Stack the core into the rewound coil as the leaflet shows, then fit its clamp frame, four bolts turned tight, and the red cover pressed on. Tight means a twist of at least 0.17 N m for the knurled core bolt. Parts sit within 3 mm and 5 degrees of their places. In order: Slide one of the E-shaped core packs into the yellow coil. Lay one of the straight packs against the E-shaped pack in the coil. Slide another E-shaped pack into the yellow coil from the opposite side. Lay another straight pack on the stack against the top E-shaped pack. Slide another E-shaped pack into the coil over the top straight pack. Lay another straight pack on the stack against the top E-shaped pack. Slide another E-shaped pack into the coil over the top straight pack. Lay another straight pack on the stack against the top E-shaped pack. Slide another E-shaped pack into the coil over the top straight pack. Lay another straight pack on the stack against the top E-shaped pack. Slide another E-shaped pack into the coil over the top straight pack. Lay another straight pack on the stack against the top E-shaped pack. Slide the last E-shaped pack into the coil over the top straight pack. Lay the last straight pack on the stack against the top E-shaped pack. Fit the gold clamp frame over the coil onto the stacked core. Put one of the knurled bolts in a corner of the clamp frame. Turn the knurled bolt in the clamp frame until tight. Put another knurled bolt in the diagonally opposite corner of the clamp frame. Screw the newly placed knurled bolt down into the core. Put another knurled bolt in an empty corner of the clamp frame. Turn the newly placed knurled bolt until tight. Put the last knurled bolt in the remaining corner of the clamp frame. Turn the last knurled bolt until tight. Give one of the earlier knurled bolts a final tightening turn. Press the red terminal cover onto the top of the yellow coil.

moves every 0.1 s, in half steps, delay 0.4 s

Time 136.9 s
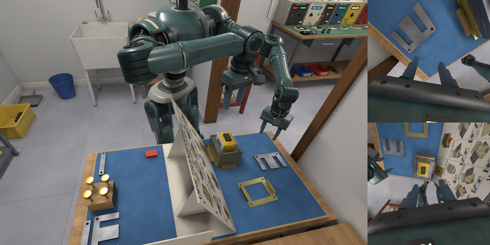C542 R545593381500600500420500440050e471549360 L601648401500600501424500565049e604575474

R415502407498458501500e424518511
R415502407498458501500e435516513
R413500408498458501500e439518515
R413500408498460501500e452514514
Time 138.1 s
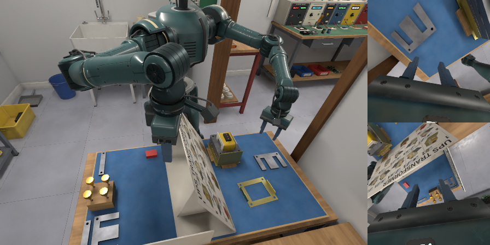C542 R491591322500600500496500400050e434560366 L601648401500600501424500565049e604575474

R435608484500492500500
R436610486499492498500
R436610486499494498500
R438606485498494501500
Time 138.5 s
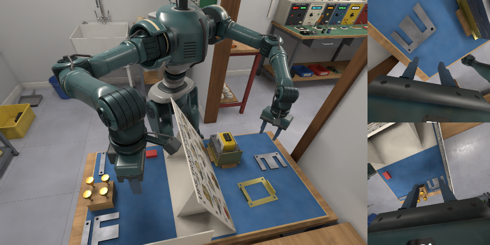C542 R475608312500600500511500401050e426565370 L601648401500600501424500565049e604575474

R438608485498494501500
R438606485500494500500
R441598485500494500500
R452584488497494499500
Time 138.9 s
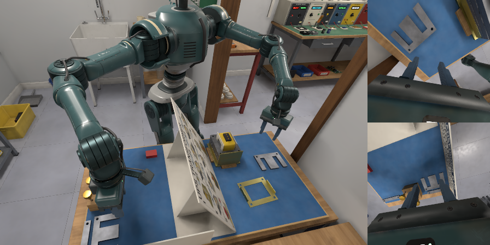C542 R461632309500600500517500401050e421568373 L601648401500600501424500565049e604575474

R466560491
R480534494500498500500 L500500500
R489516498
hold
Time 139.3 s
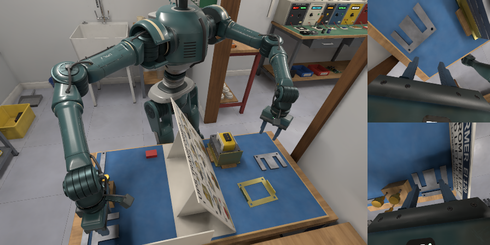C542 R448655306500600500521500402050e424571371 L601648401500600501424500565049e604575474

hold
hold
hold
hold
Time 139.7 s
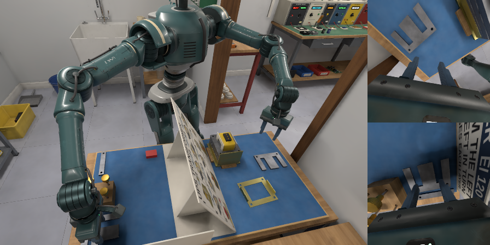C542 R443662305500600500523500403050e426572370 L601648401500600501424500565049e604575474

R502510499
R502520499
R503528498
R502528499
R500522500
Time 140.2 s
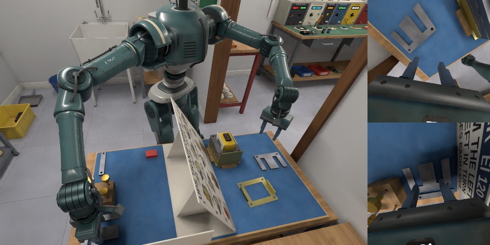C542 R444663305500600500523500403050e426573370 L601648401500600501424500565049e604575474

R500516500
R500508500
hold
hold
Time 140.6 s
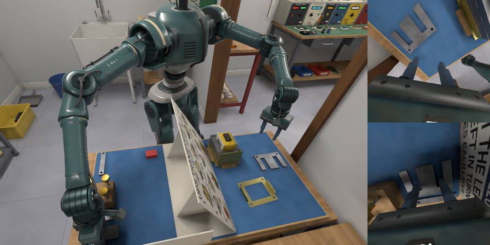C542 R444668305500600500523500403050e429575368 L601648401500600501424500565049e604575474

R500500500498500501478
hold
R500500500500500500500
hold
hold
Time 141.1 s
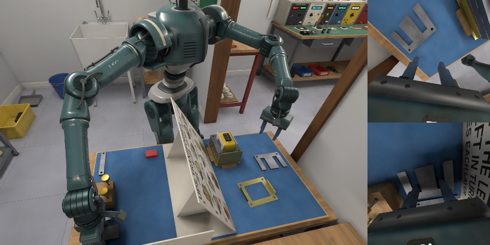C542 R444669305500600500523500403050e430575368 L601648401500600501424500565049e604575474

hold
R503474501
R508446502
R527418504
R546402509
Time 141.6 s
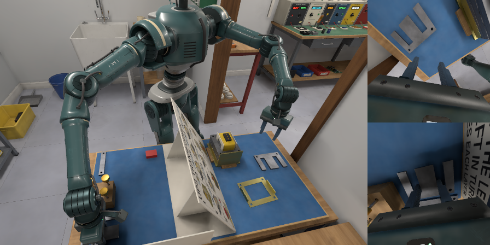C542 R444669305500600500523500403040e430575368 L601648401500600501424500565049e604575474

R560392509
R566388510502500499500
R567388512
R566388510
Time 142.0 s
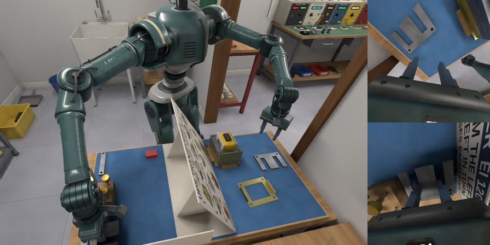C542 R448656306500600500523500403040e424570371 L601648401500600501424500565049e604575474

R566390510
R569390511
R570390513
R573392518e543478478
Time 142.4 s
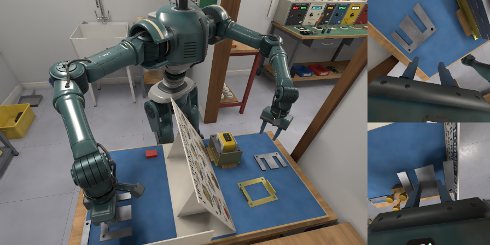C542 R461633308500600500523500403040e423568372 L601648401500600501424499565049e604575474

R578406529e539474482
R585420543
R589446562
R595468575
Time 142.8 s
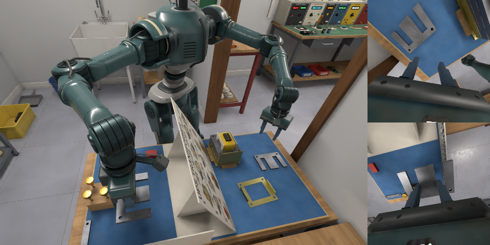C542 R476609310500600500522500403040e430565368 L601648401500600501424499565049e604575474

R596484584
R595494586
R594498587
R595500589502502499500
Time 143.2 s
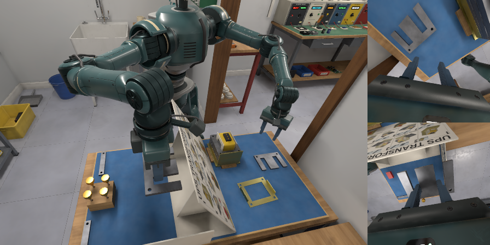C542 R494595321500600499522499403040e438561364 L601648401500600501424499565049e604575474

R595498589e564486485
R592500588e568486488
R584510587e566486491
R571524585
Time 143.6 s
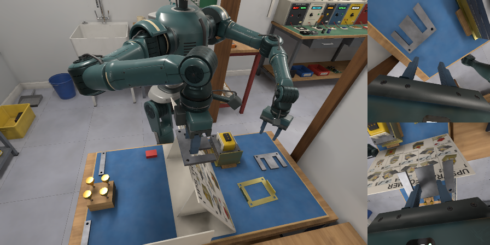C542 R518594342500600499522499402040e448560361 L601648401500600501424500565049e604575474

R548542579
R526564571
R503586564501502502500
R485604562
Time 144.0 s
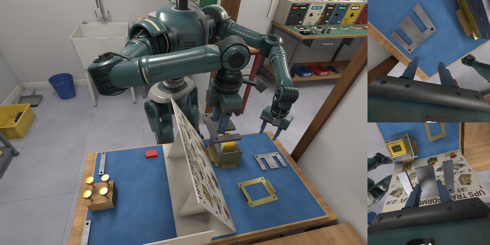C542 R534596358500600499521499402040e462557359 L601648401500600501424499565049e604575474

R476608556
R473608555
R478592547
R481574538
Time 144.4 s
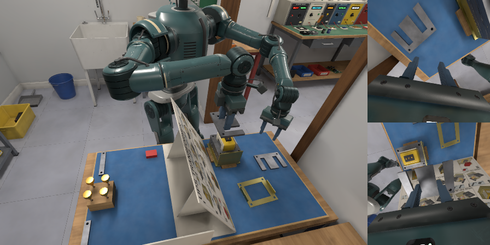C542 R538611374499600500521500402040e464564358 L601648401500600501424499565049e604575474

R487546525e498516501
R492526514e500502500
Re503500501
R501498502
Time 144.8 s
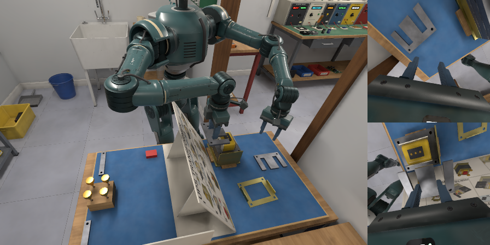C542 R533633385500600500521500402040e463572358 L601648401500600501424499565049e604575474

hold
hold
hold
hold
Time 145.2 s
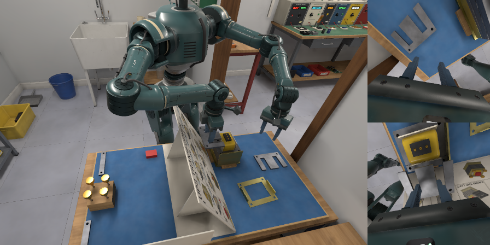C542 R532639388500600500521500402040e463573358 L601648401500600501424500565049e604575474

hold
Re502488499
Re503472498
Re508462497
Re509462499 Le500498500
R501498502e513460501
Re510462501
